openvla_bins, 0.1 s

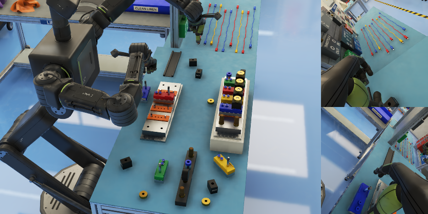R -71 -120 1814, 3 78 62, 18 -62 77, 96, tips 15 -11 123, 24 105 125, 6 105 125, -10 40 66, -21 39 60. L 183 -315 1995, 4 77 64, -23 63 -74, 24, tips 17 -20 106, 16 -74 107, 7 -44 74, -10 -40 66, -21 -39 60. Base. Camera 1122, -3 -79 -62

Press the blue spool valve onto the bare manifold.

129 137 135 128 128 128 255 128 128 128 128 128 128 128 128 128 128 128 128 128 128 128 128 128 128 128 128 128 64 128 128 128 128 128 128 128 128 128 128 128 128 128 128 128 128 128 128
